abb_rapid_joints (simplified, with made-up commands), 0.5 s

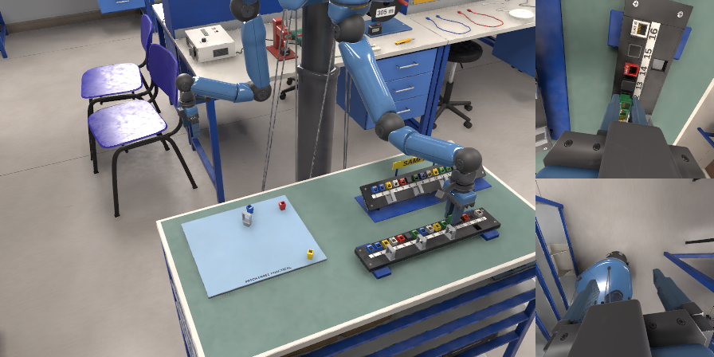R joints 44 -13 124 0 -111 -19, 271 -400 -7, 0 0 -100, -42 -91 0, 94. L joints 66 38 69 0 -106 79, 311 731 66, -1 0 -100, 57 82 0, 20. Torso joints 697. Base. Camera 1577 903 1148, -64 -45 -62, -55 83 -3
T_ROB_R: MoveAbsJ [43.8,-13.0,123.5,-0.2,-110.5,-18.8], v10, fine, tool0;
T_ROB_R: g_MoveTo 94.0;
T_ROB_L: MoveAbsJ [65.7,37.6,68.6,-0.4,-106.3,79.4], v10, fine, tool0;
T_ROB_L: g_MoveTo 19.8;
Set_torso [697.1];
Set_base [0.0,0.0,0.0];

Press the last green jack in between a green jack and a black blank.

T_ROB_L: MoveAbsJ [65.9,37.3,66.6,0.1,-104.2,79.4], v30, fine, tool0;
T_ROB_L: g_MoveTo 0.0;
Set_base [-0.1,0.1,0.0];
